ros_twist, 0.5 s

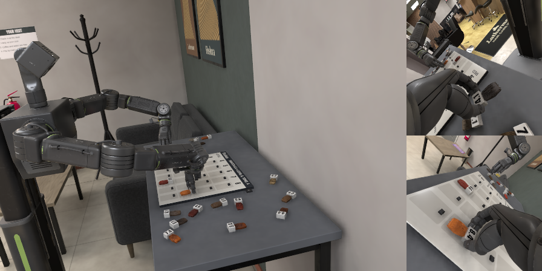R 560 -116 16, 0 0 -100, -10 100 0, 22, tips 12 19 104, 21 54 105, 5 54 105, -8 36 47, -18 35 43. L 481 306 42, 0 0 -100, 21 98 0, 22, tips 12 -19 104, 20 -54 105, 6 -54 106, -8 -34 50, -18 -34 45. Base. Camera 472 -1252 602, 13 94 -31, 98 -17 -11

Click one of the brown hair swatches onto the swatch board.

right_twist: {linear: {x: 0.000, y: 0.000, z: 0.000}, angular: {x: 0.00, y: 0.00, z: 0.00}}
right_gripper: {position: 0.007}
right_thumb: {thumb_x: 0.000, thumb_y: 0.000, thumb_z: 0.000}
right_index: {index_x: 0.000, index_y: 0.000, index_z: 0.000}
right_middle: {middle_x: 0.000, middle_y: -0.003, middle_z: -0.003}
right_ring: {ring_x: 0.000, ring_y: 0.000, ring_z: 0.000}
right_little: {little_x: 0.000, little_y: 0.000, little_z: 0.000}
left_twist: {linear: {x: -0.001, y: 0.000, z: 0.004}, angular: {x: 0.00, y: 0.00, z: 0.00}}
left_gripper: {position: 0.007}
left_thumb: {thumb_x: 0.003, thumb_y: -0.001, thumb_z: 0.000}
left_index: {index_x: 0.000, index_y: 0.000, index_z: 0.000}
left_middle: {middle_x: 0.000, middle_y: 0.000, middle_z: 0.000}
left_ring: {ring_x: 0.000, ring_y: -0.002, ring_z: -0.007}
left_little: {little_x: -0.001, little_y: -0.002, little_z: -0.003}
cmd_vel: {linear: {x: 0.000, y: 0.000}, angular: {z: 0.000}}
